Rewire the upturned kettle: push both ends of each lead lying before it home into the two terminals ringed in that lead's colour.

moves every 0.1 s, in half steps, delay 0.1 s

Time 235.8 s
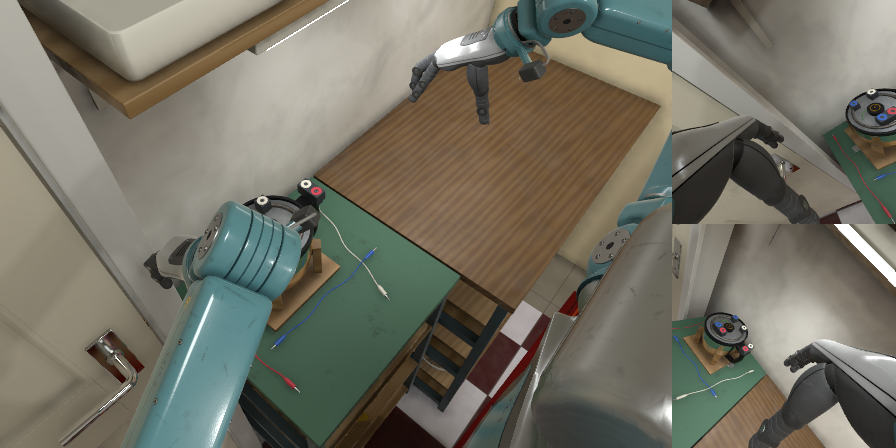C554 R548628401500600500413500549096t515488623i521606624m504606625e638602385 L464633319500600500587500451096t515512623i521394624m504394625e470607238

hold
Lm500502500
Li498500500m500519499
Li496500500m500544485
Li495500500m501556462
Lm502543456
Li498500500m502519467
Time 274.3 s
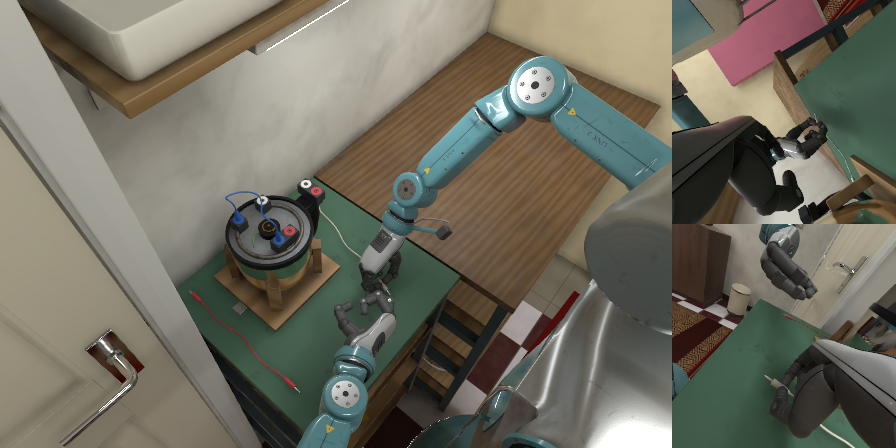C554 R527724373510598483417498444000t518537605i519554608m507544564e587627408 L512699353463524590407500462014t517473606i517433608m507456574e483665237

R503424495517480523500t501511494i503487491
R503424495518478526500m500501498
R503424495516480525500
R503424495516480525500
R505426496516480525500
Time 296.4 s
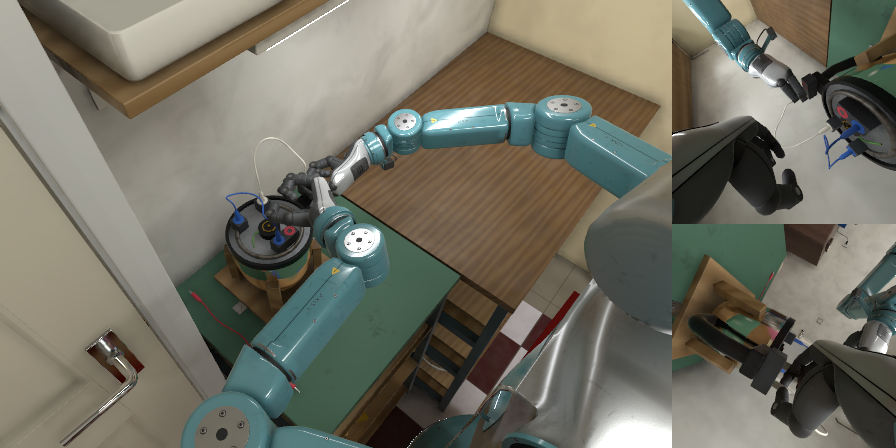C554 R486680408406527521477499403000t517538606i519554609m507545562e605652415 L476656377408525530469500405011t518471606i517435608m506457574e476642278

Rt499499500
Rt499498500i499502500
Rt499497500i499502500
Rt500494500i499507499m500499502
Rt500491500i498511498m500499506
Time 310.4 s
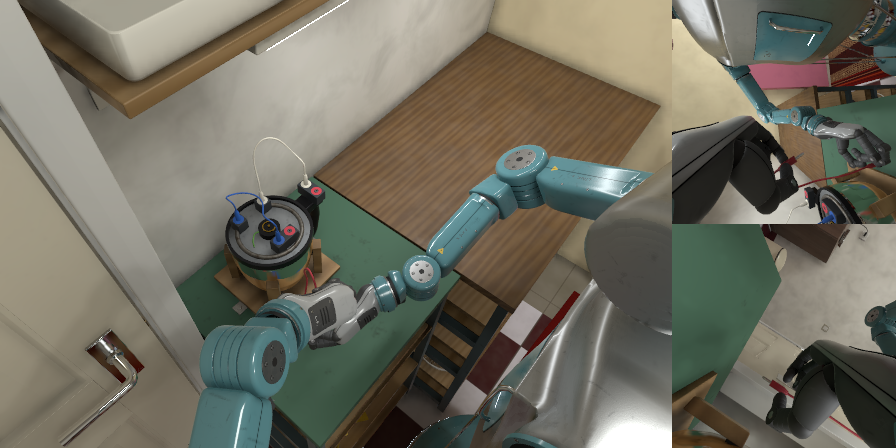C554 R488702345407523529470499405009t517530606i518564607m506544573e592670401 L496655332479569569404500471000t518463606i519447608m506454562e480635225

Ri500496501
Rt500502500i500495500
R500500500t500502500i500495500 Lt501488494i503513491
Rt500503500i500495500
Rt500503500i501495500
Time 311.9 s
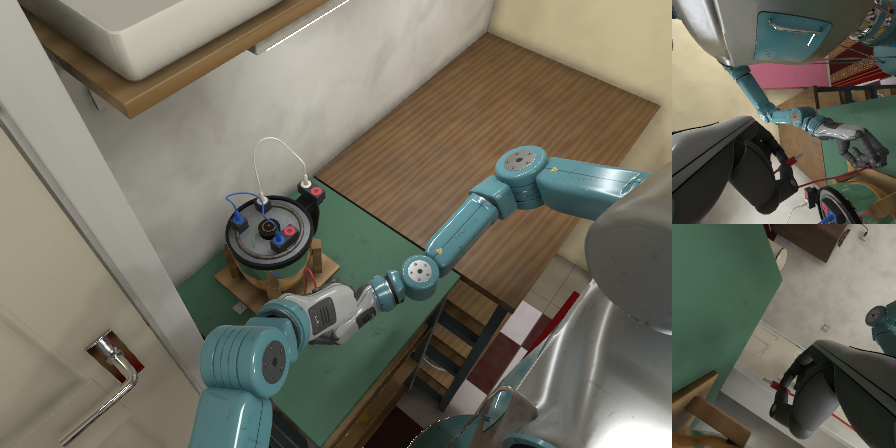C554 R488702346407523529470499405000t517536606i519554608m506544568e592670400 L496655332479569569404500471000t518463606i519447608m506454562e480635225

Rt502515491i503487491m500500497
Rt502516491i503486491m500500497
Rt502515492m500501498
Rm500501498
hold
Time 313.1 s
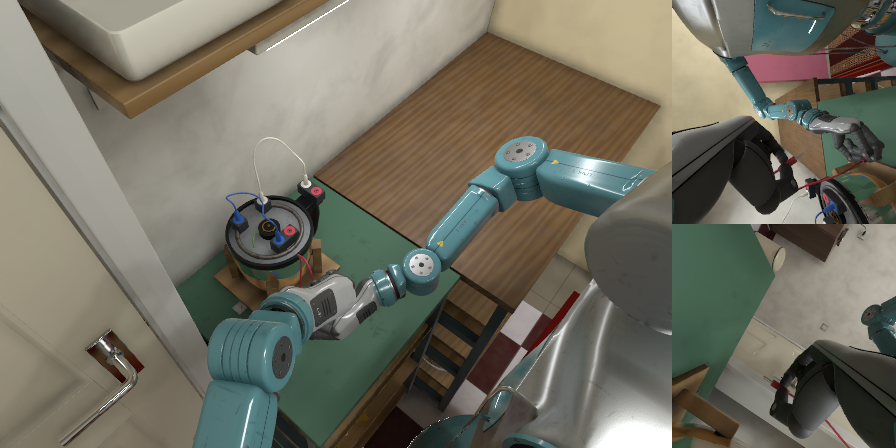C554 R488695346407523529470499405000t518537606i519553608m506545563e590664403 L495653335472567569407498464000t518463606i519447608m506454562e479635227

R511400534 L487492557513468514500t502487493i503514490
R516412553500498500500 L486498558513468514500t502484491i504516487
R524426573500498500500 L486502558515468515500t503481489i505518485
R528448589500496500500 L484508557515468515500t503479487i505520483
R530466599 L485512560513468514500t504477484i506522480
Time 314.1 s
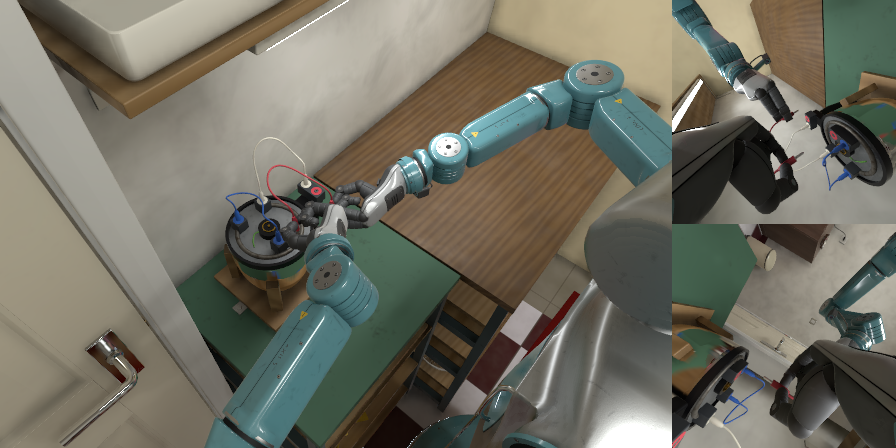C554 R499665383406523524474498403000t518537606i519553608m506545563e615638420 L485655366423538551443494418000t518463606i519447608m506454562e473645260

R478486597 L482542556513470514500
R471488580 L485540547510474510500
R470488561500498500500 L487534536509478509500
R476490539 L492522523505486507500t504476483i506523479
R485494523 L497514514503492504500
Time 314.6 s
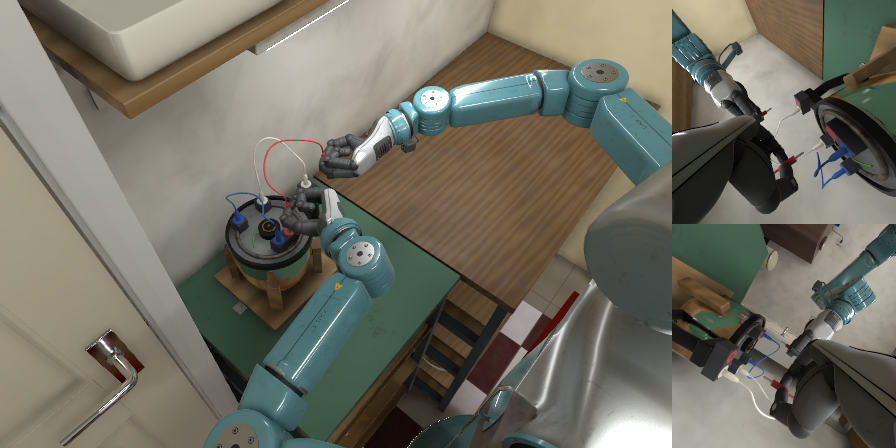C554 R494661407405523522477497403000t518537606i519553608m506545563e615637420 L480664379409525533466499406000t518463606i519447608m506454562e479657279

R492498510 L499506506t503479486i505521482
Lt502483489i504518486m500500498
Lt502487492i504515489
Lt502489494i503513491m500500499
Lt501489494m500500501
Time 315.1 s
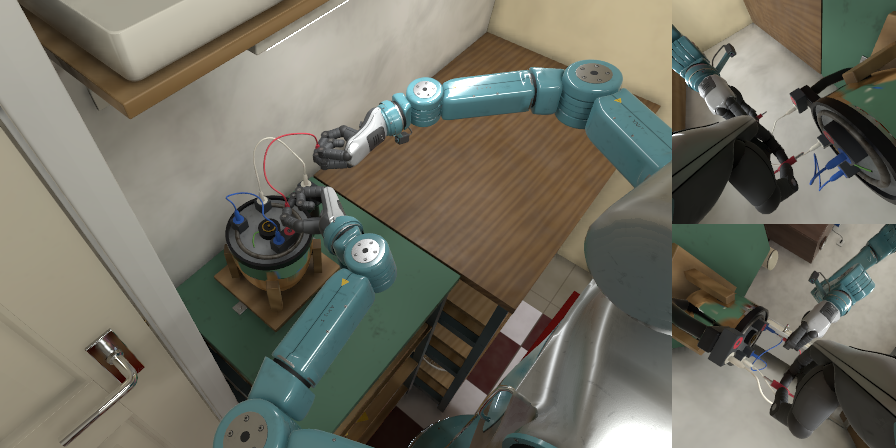C554 R492661410405523522477498403000t518537606i519553608m506545563e613637420 L480666380407523530469499405000t518463606i519447608m506454561e481659281

hold
hold
hold
hold
L499502502
L499512502
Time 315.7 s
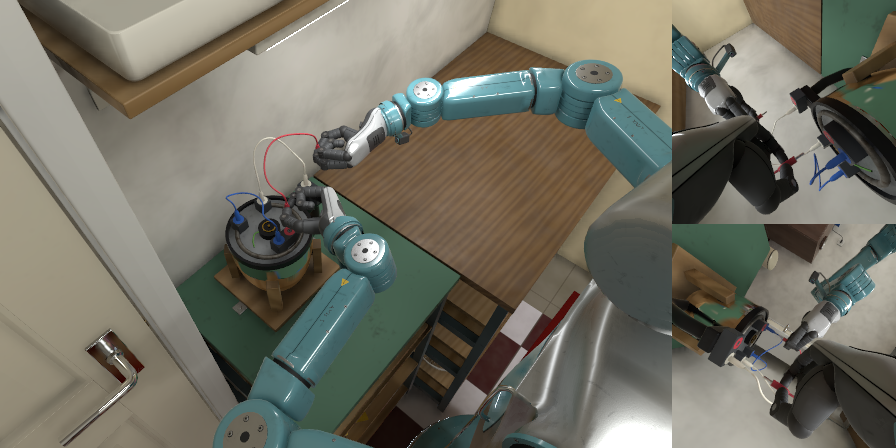C554 R492661410405523522477498403000t518537606i519553608m506545563e613637420 L480666380407523530469499405000t518464606i519447608m506454562e481659281

L500522500
L498530499499500502500
L498532499
L500528500
L500524500
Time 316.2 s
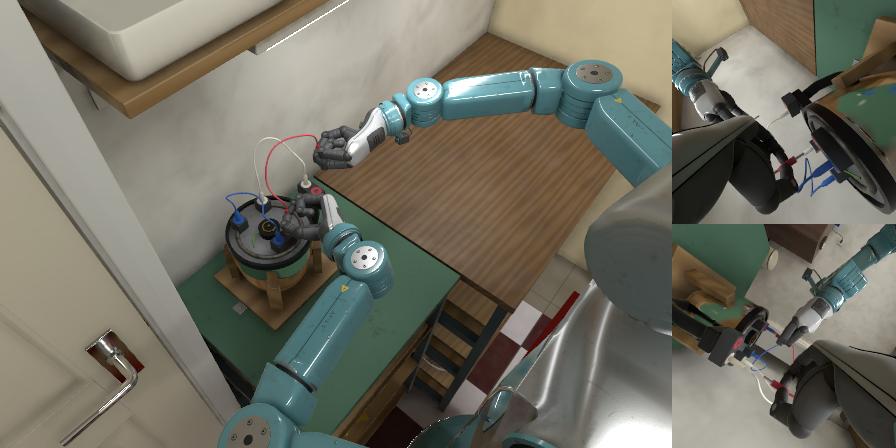C554 R492661410405523522477498403000t518537606i519553608m506545563e613637420 L479671380407522530469499405000t518464606i519447608m506454562e482662280

L500520500
L500516500
L500512500
L500508500e499498502
Le499496502
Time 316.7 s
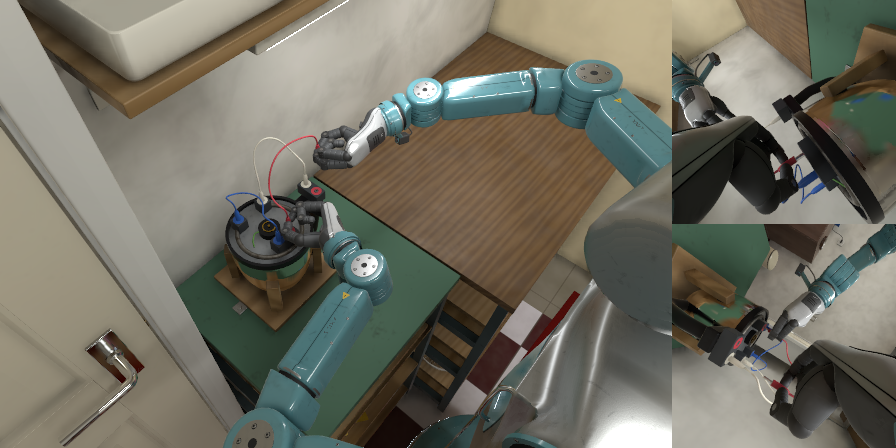C554 R492661410405523522477498403000t518537606i519553608m506545563e613637420 L479676381407522530469499405000t518464606i519447608m506454562e483665280

Lt502487493i503514490m500500501
Lt502484491i504516488
R500500500 Lt503481488i505518485
Lt503479486i505520482
Lt504477484i506522480
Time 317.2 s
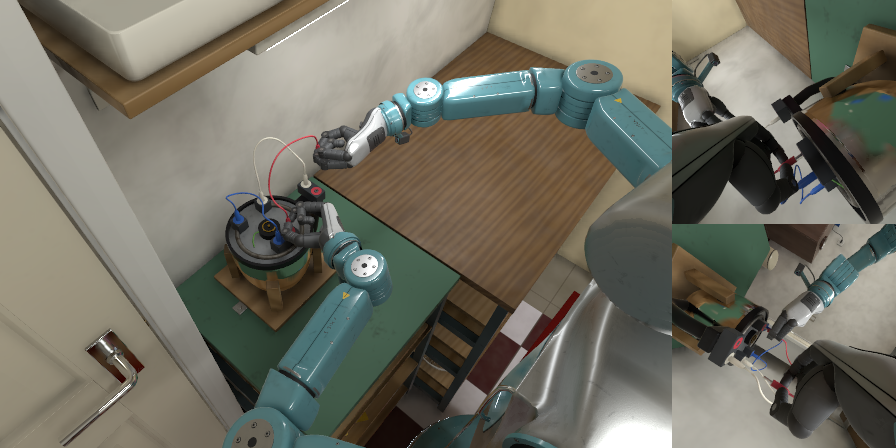C554 R492661410405523522477498403000t518537606i519553608m506545563e613637420 L479677381407522530469499405000t518463606i519447608m506454562e483664280

Lt504474482i506524478
hold
hold
hold
hold
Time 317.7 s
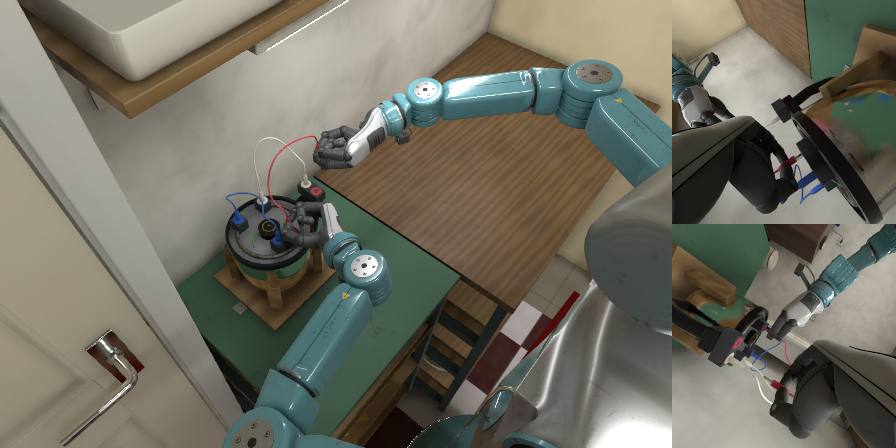C554 R492661410405523522477498403000t518537606i519553608m506545563e613637420 L479677381407522530469499405000t518463606i519447608m506454562e483664280

L500510500
L500518500
L502522497
L501524494
L500530491
L499534490
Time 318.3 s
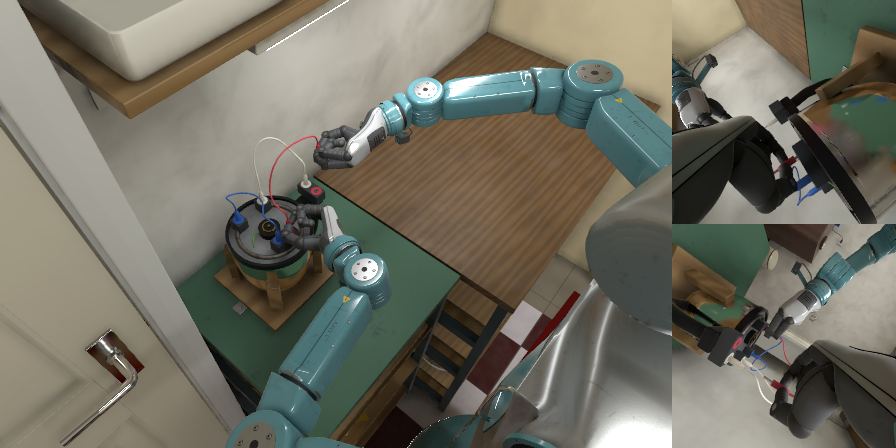C554 R492661410405523522477498403000t518537606i519553608m506545563e613637420 L479678380407522530469499405000t517462606i519447608m506454562e483665279

L499530490t505475480
hold
hold
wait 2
L499510497
L499498502
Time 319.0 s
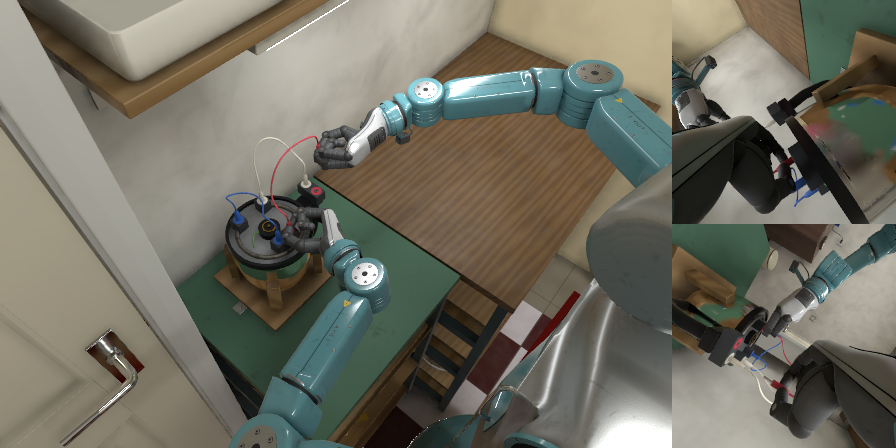C554 R492661410405523522477497403000t518537606i519553608m506545563e613637420 L479680380407521531469500405000t516461606i519446609m506454562e484667278

L499494502
Lt504480486i505520484
Lt501493496i502508496
Lt499500500i500500501
Lt499501500i500499500
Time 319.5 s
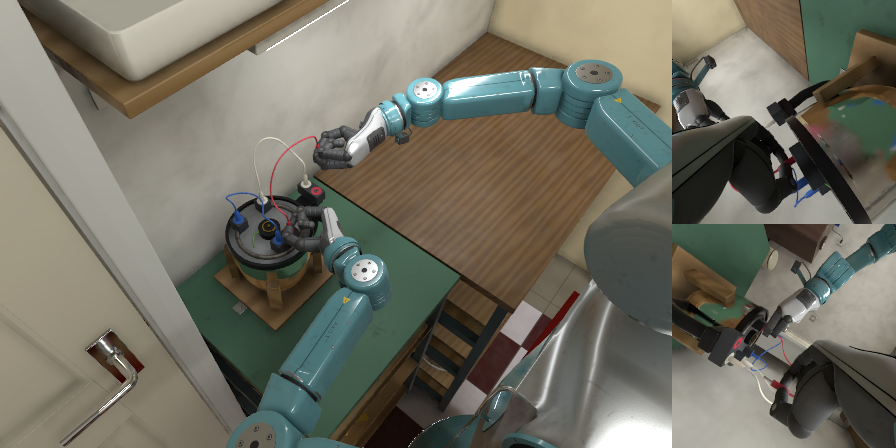C554 R492661410405523522477498403000t518537606i519553608m506545563e613637420 L479679380407523530469499405000t517462606i519446609m506454562e483666279

L497500501t499502500i499498500
Lt499502499i499498499
Lt499505499i499493499m500501502
Lt500510501i498488499m500502506
Lt500508500i498491499m500502507
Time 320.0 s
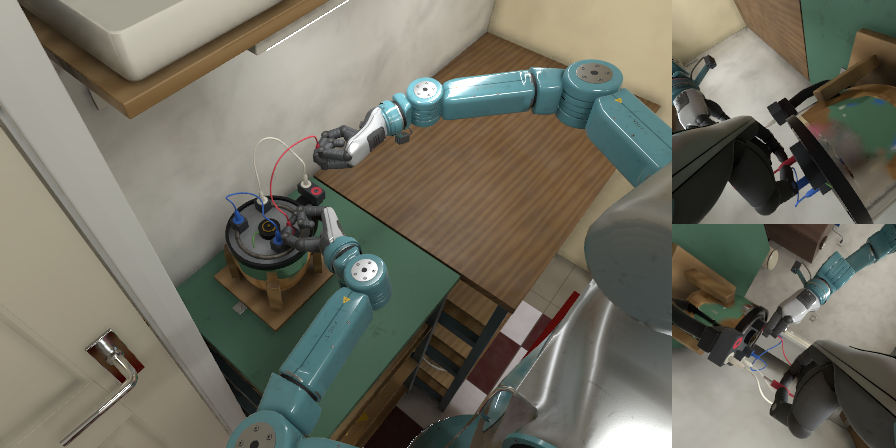C554 R492661410405523522477498403000t518537606i519553608m506545563e613637420 L479679380407522530469499405002t517466606i519443608m506455563e483666279

Lt501503500i499496500m500501507
Lm500500506
Li500501500
Lt500499500m500500503
hold
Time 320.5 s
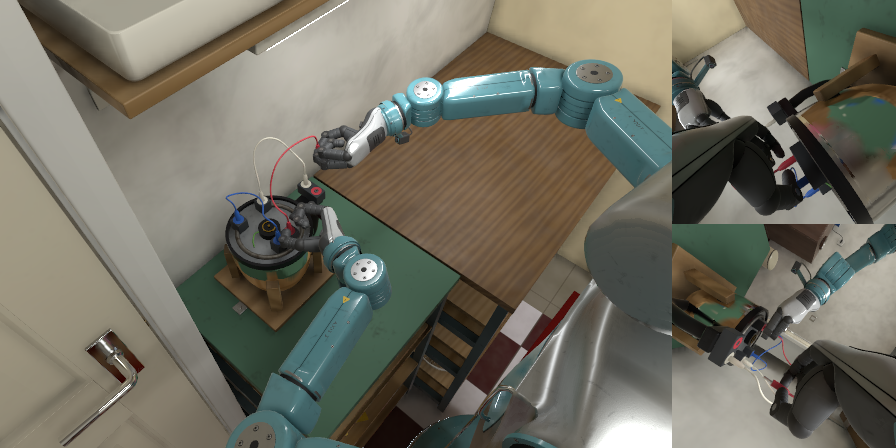C554 R492661410405523522477498403000t518537606i519553608m506545563e613637420 L479679380407522530469499405011t517472606i517434608m506457573e483666279

hold
R500504496 L511496497
R498508492 L523490492
R497512485 L538478482e500494504
R496516479 L546468471e497492505
R495518476 L545454461501498498500e494488499
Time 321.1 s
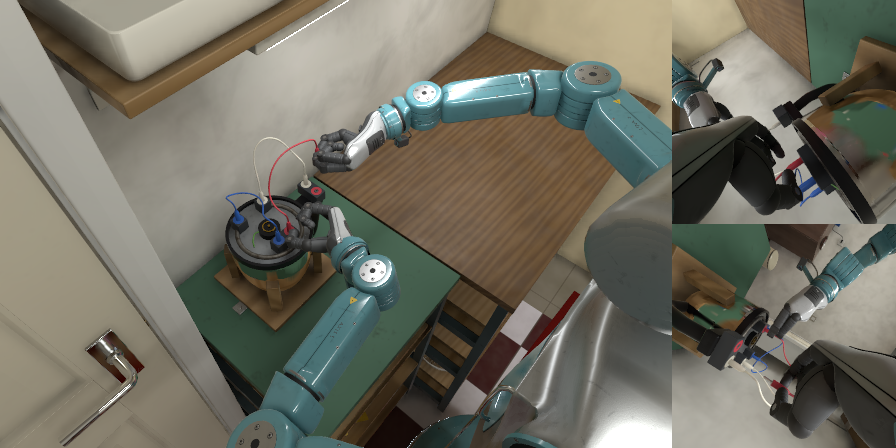C554 R492662408405523522477498403000t518537606i519553608m506545563e612638420 L484677378407523530469499405011t517471606i517434608m506457574e483666280

R495516481 L535448458
R498510487 L526452462501500498500
R499508493498500499500 L519464470
L512474479
L507484488500498500500
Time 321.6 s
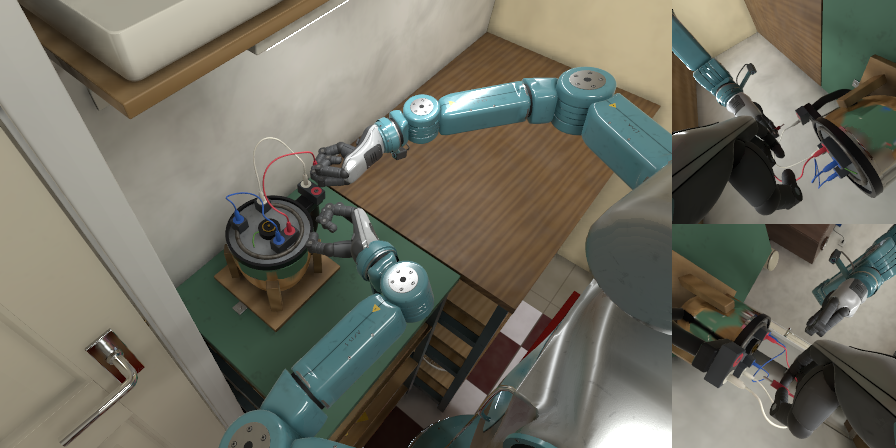C554 R491666404405523522477497403000t518537606i519553608m506545563e611640419 L493665368408524530469500405011t517471606i517434608m506457574e482662279

R500500500 L503492495
hold
hold
hold
hold
R500510500501500503500
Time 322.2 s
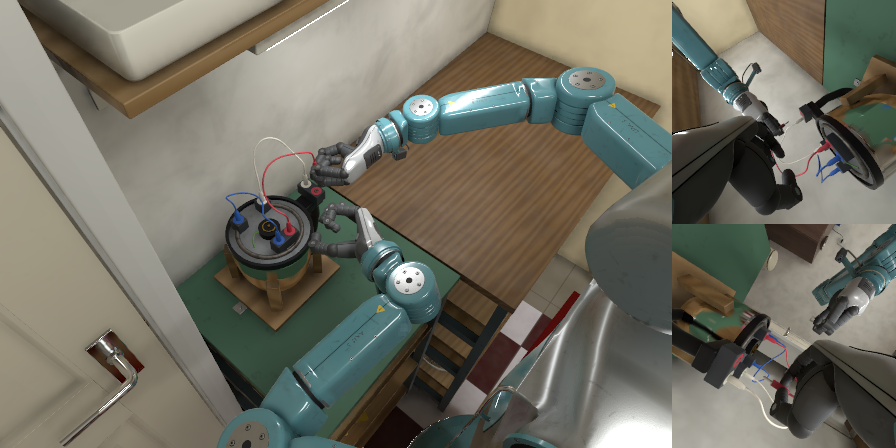C554 R491666404405524522477497403000t518537606i519553608m506545563e611640419 L494663367408524530469500405011t517471606i517434608m506457574e482662279

R501522498
R501532498501500503500
R500532500500500504500
R500530500
R500524500501500503500
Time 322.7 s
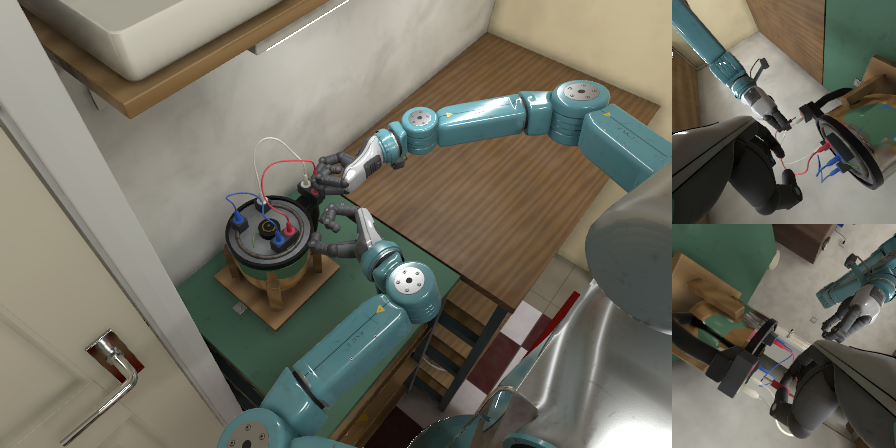C554 R491672404405521522477497403000t518537606i519553608m506545563e611646418 L494663367408524530469500405011t517471606i517434608m506457574e482662279

R499518497
R501518498
R500512500
R500508500
hold
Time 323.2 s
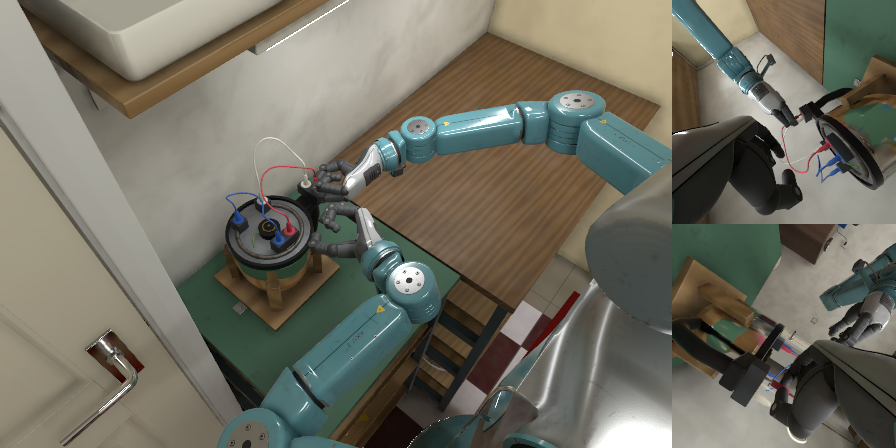C554 R491676404404520522477497403000t518537606i519553608m506545563e611651417 L494663367408524530469500405011t517471606i517434608m506457574e482662279

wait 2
R500504500t504522486i505480485
R500508500t505526481i506477480
R500512500t505527480i506476479
R500512500
R501514503
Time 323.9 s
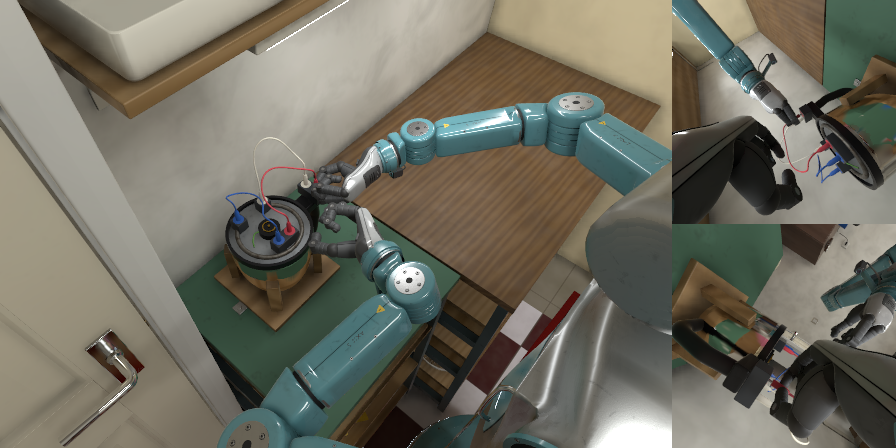C554 R491678404404520522477497403000t518537606i519553608m506545563e611652417 L494663367407524530469500405011t517471606i517434608m506457574e482662279

R503520504i506475479
R505528507
R504526509
R503526511
hold
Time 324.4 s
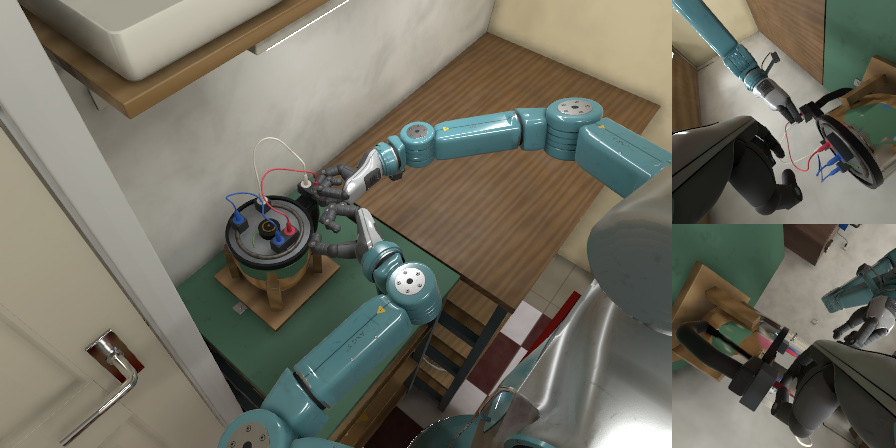C554 R491680404404519521478497403000t517538606i519554608m506545563e611654416 L494663366407524530469500405011t517471606i517434608m506457574e482662279

hold
R500510504
R498498499
R498496499
Rt504521485i505480484
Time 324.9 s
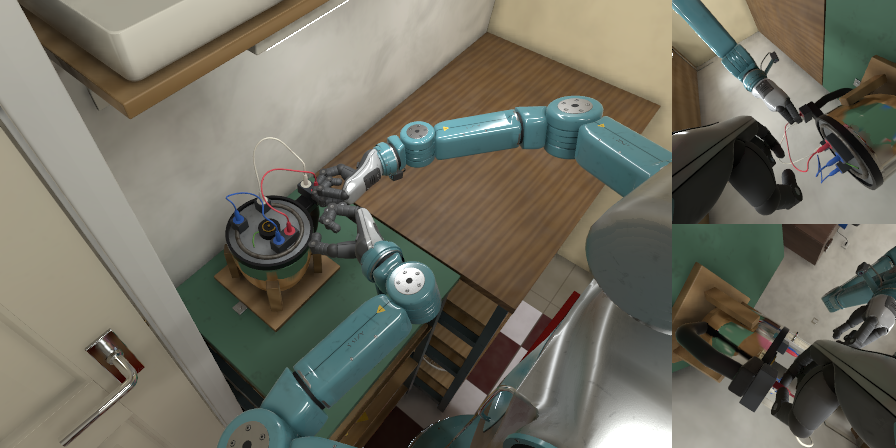C554 R491679404405520522477497403000t517538606i519553608m506545563e611653417 L494663367408524530469500405011t517471606i517434608m506457574e482662279

Rt501508496i502492496
Rt499500500i500500501
Rt499499500i499501500
R499500502t499498499i498502499
Rt499498499i499502499
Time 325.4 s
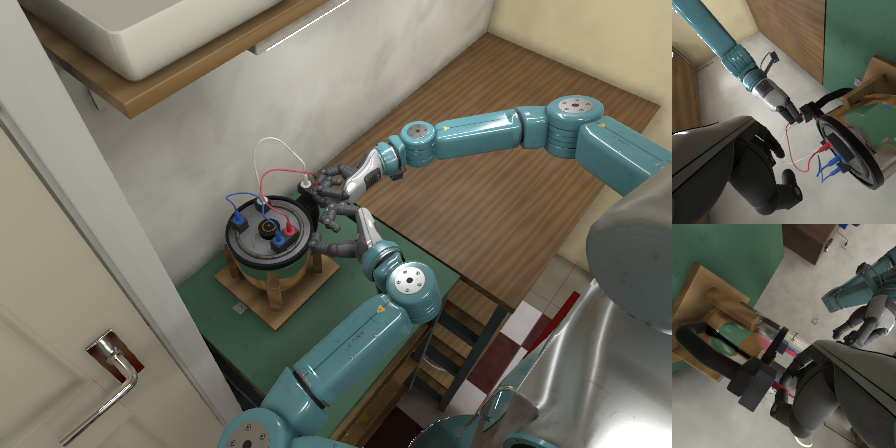C554 R491679404404520522477497403000t517536607i519555609m506545563e611653417 L494663367407524530469500405011t517471606i517434608m506457574e482662279

Rt500494500i499507499m500500502
Rt500490500i498512499m500499506
Rt501493501i499510499
Rt501498500i500504500m500500506
Rm500500506
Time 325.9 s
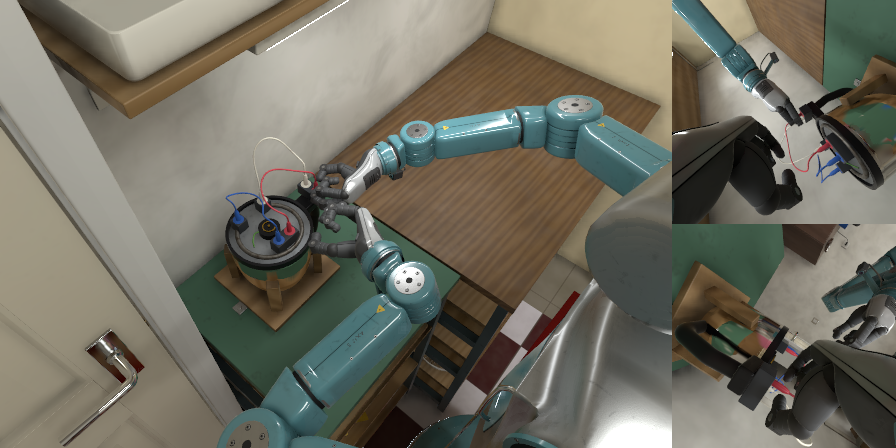C554 R491679404404520522477497403013t517527607i517566607m506544568e611653417 L494663367407524530469500405011t517471606i517434608m506457574e482662279

hold
Ri500499500
hold
Rm500500501
R503500499 L501500498t500503500i500497500
R510496499 L508500493t499509500i499492500
R523492497t500497500i500503500 L518500489t499510501i499491500
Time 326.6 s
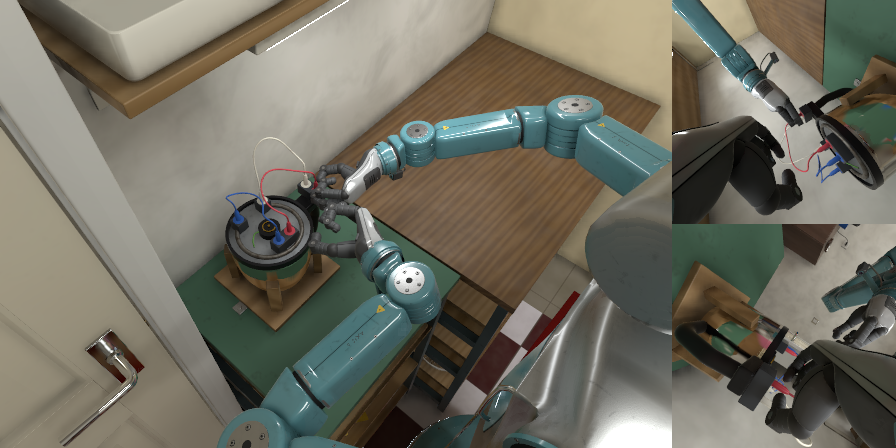C554 R491679404404520522477497403011t517529606i518565608m506544574e611653417 L494663367408524530469500405011t517472606i517434608m506457574e482662279

R541486493t499491500i499509500 L520500488t499507500
R558480494t499490501i499510500 L517500491
R567474499i499507500 L509500496
R566472500t499497500
R556474502
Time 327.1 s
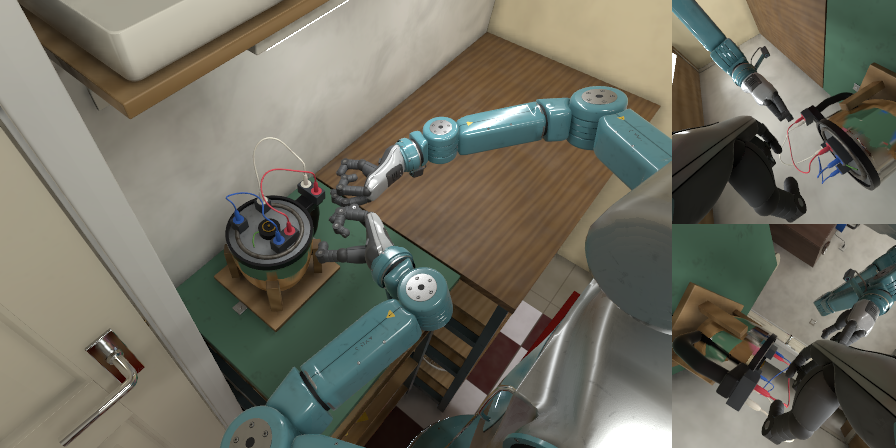C554 R503675403405520522477497403025t517519607i517574608m506544574e623650420 L497663364408524530469500405025t516481606i516425608m506457574e482663280

R544480504
R530486503
R518492501
R507496499
hold
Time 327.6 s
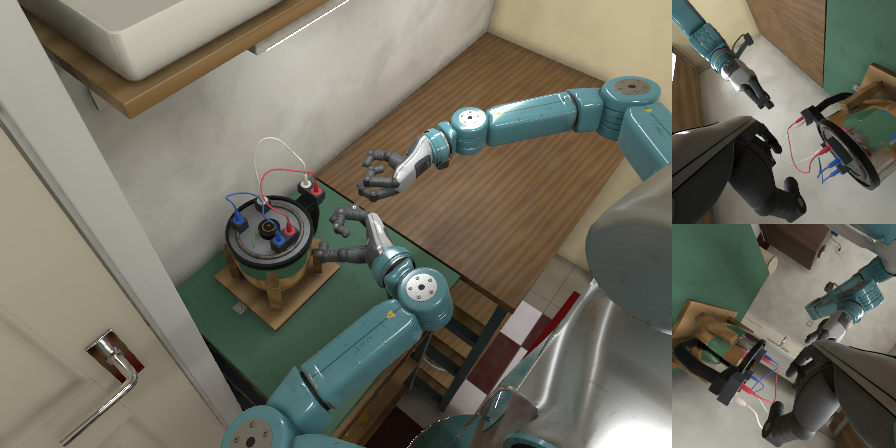C554 R514670403404520522477497403026t516519607i517575608m506544574e634645420 L497663364408524530469500405025t516481606i516425608m506457574e482663280

hold
hold
hold
hold
hold
